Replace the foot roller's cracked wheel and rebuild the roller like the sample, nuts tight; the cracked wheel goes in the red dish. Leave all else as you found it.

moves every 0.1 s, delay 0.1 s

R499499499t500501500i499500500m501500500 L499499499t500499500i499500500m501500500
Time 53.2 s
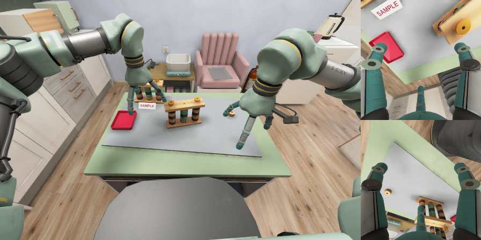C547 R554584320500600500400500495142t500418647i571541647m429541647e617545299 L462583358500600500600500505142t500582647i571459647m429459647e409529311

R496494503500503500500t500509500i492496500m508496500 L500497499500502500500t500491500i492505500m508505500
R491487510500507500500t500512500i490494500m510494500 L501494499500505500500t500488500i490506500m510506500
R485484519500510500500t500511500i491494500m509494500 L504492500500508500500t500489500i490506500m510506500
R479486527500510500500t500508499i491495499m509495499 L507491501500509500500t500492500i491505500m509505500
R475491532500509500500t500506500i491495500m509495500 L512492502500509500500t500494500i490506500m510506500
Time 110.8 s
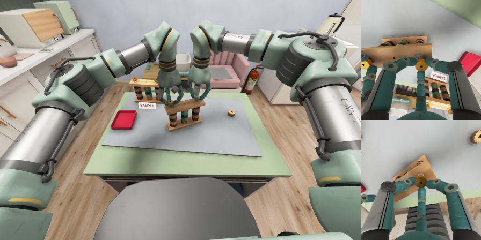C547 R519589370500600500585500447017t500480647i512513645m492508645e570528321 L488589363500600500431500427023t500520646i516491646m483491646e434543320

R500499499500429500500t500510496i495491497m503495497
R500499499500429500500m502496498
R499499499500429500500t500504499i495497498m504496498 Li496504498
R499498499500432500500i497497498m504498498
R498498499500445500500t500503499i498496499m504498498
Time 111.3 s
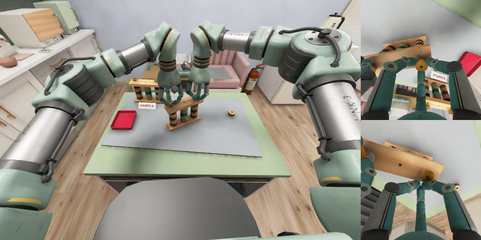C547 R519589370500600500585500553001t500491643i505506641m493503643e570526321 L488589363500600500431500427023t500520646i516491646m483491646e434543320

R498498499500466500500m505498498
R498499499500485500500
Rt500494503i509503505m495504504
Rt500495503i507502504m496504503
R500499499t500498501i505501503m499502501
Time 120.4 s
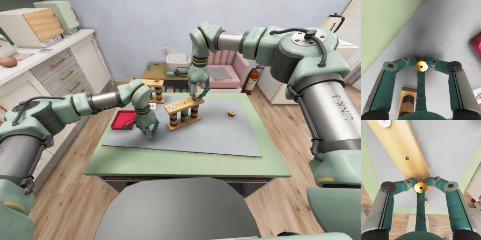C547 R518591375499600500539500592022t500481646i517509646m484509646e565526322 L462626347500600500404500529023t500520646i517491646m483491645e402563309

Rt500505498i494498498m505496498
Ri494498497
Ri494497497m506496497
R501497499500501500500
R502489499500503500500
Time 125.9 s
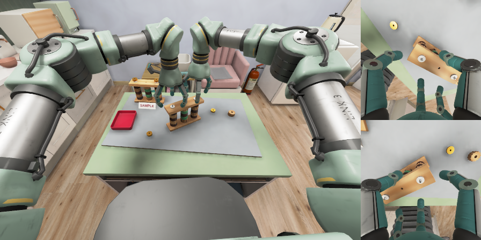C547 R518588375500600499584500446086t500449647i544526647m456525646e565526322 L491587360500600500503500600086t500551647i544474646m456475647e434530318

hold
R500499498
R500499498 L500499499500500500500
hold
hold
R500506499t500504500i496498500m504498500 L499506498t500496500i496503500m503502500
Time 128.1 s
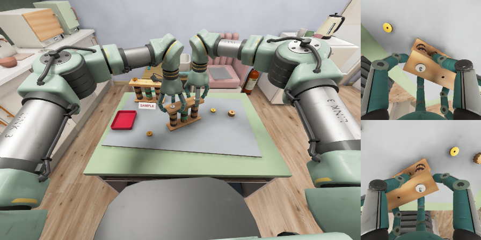C547 R518596375500600500584500446058t500463646i531518646m467520646e566531322 L491595361500600500504500600059t500537646i532481646m468480647e434535319

R499487498i490494497 L500487498
R499482498 L500482498
R499480498 L500481498
R499480498 L500481499
R499481498 L500481499
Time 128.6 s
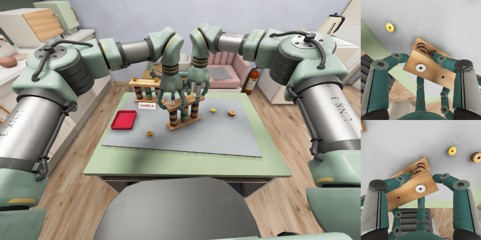C547 R518590375500600500584500446058t500464646i531518646m467520646e566527322 L491590361500600500504500600058t500537646i532481646m468480647e434531318

R499486498 L500486499
Rm510491497 Lm510509497
hold
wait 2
R508499482e517503498 L509499483e501506502
R516499466 L517499467
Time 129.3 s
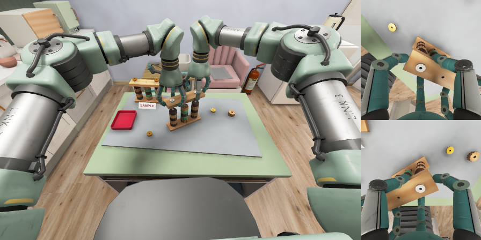C547 R518587375500600500584500446058t500464646i531518646m467520646e566525321 L491586361500600500504500600058t500537646i532481646m468480647e434529317

R525500451 L525501452m509510497
R528503446500500500500t500509498m509490497 L528504447
R526515449 L527516449
R522529457 L523530457
R514545471 L515545471
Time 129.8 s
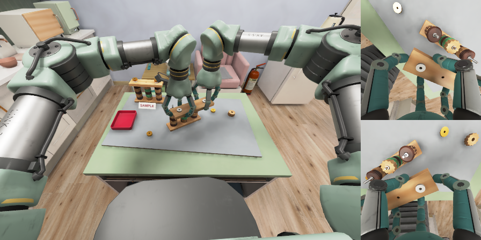C547 R528589357500600501584501446058t500463646i531518646m467520646e587526316 L500589342500600501505499600058t500537646i532482646m468480647e434533319

R507555483 L508555484
R501560493 L503560493
R499560497 L500560497
R499554498 L500554498
R499546498 L500546498
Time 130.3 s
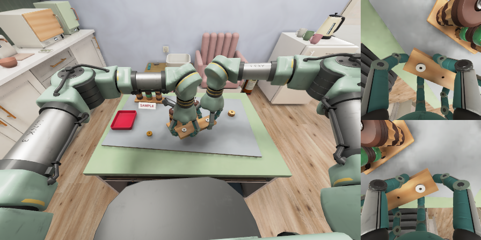C547 R531615351500600500584500446058t500463646i531518646m467520646e591541317 L503615336500600500504500600058t500537647i532482646m468480647e435550320

R499534498 L500534498
R499523498 L500523499
R498512499 L499512499
Li489505497m509511497
hold
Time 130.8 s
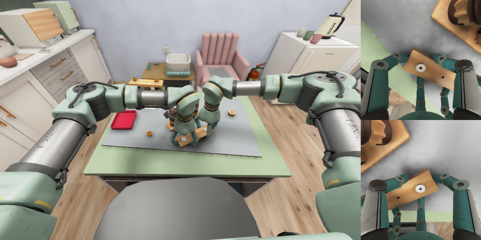C547 R531626351500600500584500446058t500463646i531518646m467520646e590547317 L503625336500600500505500600058t500537646i532482646m468480647e435557320

hold
R499499499t500507498i493496498m507492497 L500499499t500493498i492504498m507508498
Rt500502500i498499500m502497500 Lt500498500i497501500m502503500
Rt500499500i501500500m499500500 Lt500501500i501500500m499500500
R499498499t500498500i502501500m498501500 Lt500502500i502499500m498499500
R499497499t500497500i503502500m497501500 L500498500t500503500i503498500m497498500
R499494499t500496500i503502500m496502500 L499495500t500504500i503498500m496498500
R499479499500498500500t500492500i507504500m493504500 L499482499500503500500t500508500i507496500m493497500
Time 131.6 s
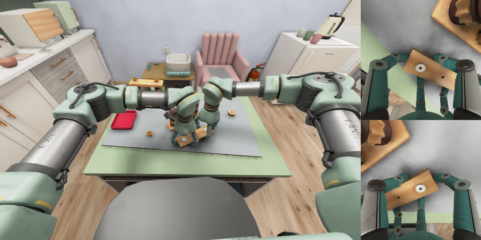C547 R531625351500600500584500446065t500460647i534520646m464521647e590547317 L504625336500600500505500600065t500541647i535480646m465478647e436557320

R499461499500496500500m495503500 L499468499500507500500
R499445499500493500500i505503500m497501500 L499458498500513500500
R499438499500490500500m499500500 L498456498500519500500
R499436499500488499500 L497458498500523500500
R498436500500486499500i501500500 L494461498500524500500
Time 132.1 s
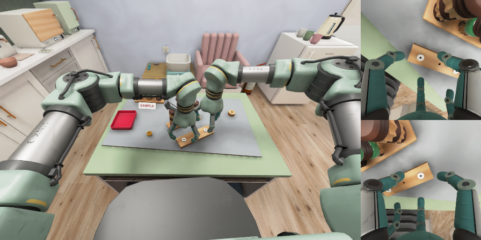C547 R531602351500600500590500457078t500453647i540524646m460524647e591534316 L503609337500600501528499596078t500547647i541477646m459476647e435545320

R491438504500485499500 L491466497500524500500
R482443509500484500500 L487470496500524500500
R468456518500484500500 L482474496500524500500
R457471525500484500500 L478478495499524500500
R450486530500486500500 L474483495499524500500e477489494
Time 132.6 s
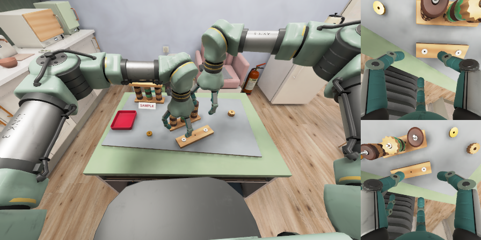C547 R522584356500600500597500477078t500453647i540523646m460524647e580521316 L498598336500600501556500583078t500547647i541477646m459476647e429534318

R448496531500488500500 L471487494499524500500e473492493
R454507527500488500500 L467491493500524500500
R464513521501488500500 L464493491500524500500
R479512512 L461496490500524500500
R491506505501496500500 L463498491500522500500
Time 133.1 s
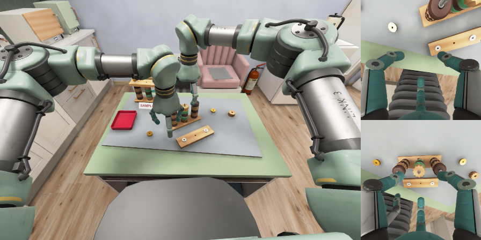C547 R505586367500600499600500495078t500453647i541523646m460524647e559524321 L484595333500600500582500558079t500547647i541477646m459476647e417531314

L474499493500515500500
L487499496500508500500
hold
hold
hold
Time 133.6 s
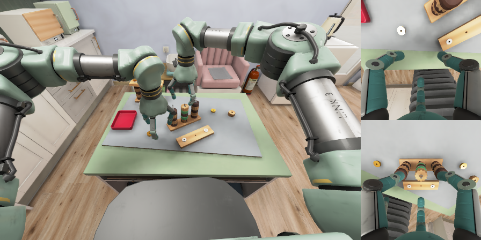C547 R505587368500600500600500495078t500453647i541523646m460524647e558524322 L477595332500600500589500546079t500547647i541477646m459476647e410530312

hold
hold
L501498499
hold
hold
L501499499
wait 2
R500514498t500508500i493496500m507496500 L501498499500507503500
R500531498t500512500i490494500m510494500 L501497499500515506500
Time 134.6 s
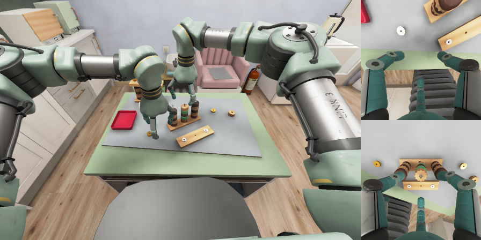C547 R505587368500600500600500495076t500454647i540523646m460523647e558525322 L478595332500600500589500545079t500547647i541477646m459476647e411530312

R501546498t500512500i490494500m510494500 L501496499500521508500
R502551499t500502500i498499500m502498500 L501496499500523509500
R501551499t500505499i493496499m507496499 L501495498500523509500
R501549499t500501500i499500500m501499500 L501495498500523509500
R500540499t500505499i494497499m506497499 L501496498500523508500
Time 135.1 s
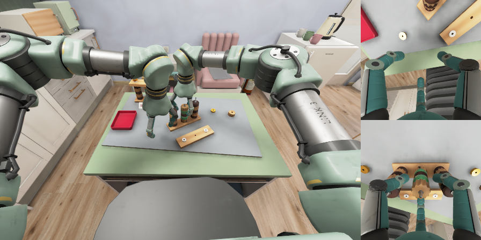C547 R505608368500600500600500495052t500466646i529517646m471517646e559537325 L478593331488599502598512514079t500547647i541477646m459476647e418523312

R500530498t500502500i499499500m501500500 L501496498500522508500
R500516499t500502499i497498499m504498499 L501497498500516506500
R500507499t500499500i501500500m499500500
Rt500500501i500500501
Rm499501501
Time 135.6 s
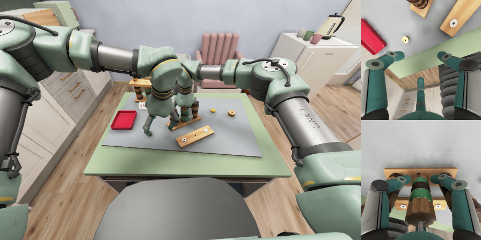C547 R505617368500600500600500495049t500467646i528516646m472516646e559543325 L478593331481598505598520494079t500547647i541477646m459476647e422519312

R500498498
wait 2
Rt500505500i496498500m504498500 L500499499
Rt500506500i495497500m504497500
Rt500506500i495497500m505497500
Rt500506500i495497500m505497500
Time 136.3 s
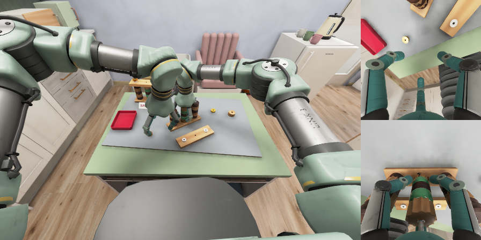C547 R505617368500600500600500495040t500473647i524514647m475514647e559542325 L478593331481598505598520494079t500547647i541477646m459476647e422520312

Rt500506500i495497500m505497500
Rt500506500i495497500m505497500
Rt500502499i497498499m502499499
Rt500507497i491495496m508495496
Rt500512494i485491492m514492493
Rt500515493i482489490m517490491
R500498499i483489491 L500498499501501500500
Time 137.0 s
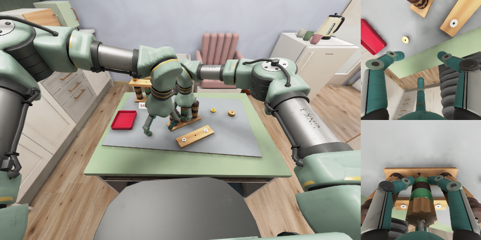C547 R505617368500600500600500495032t500477647i521513647m479512646e559542325 L478593331481598505598520494079t500547647i541477646m459476647e422520312

R500493499m516491492 L500498499501507502500
R500487499 L501497498500515505500
R500477499 L501496498500520508500
R501469498 L501496498500522509500
R501461498 L501496498500522509500
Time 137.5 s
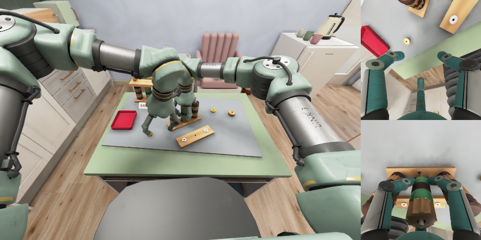C547 R505611368500600500600500495031t500477646i521513647m479512646e559539325 L478592331475596510593526475079t500547647i541477646m459476647e426516312

R500456498 L501496498500523508500
R500455499 L501496498500523508500
R500455499 L500496498500523508500
R500456498 L500496498500522508500
R500459498 L500496498500521508500
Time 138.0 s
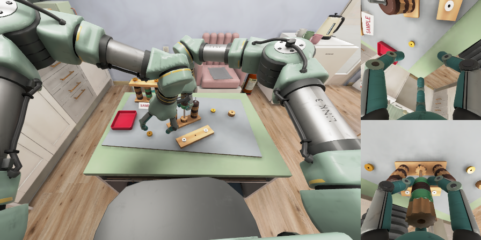C547 R505593368500600500600500495032t500477646i521513647m479512646e559528323 L478591331468593519576537446079t500547647i541477646m459476647e431511310

R500471498 L500497499500515505500
L500498499500508503500
hold
Ri484488492 L500499499
hold
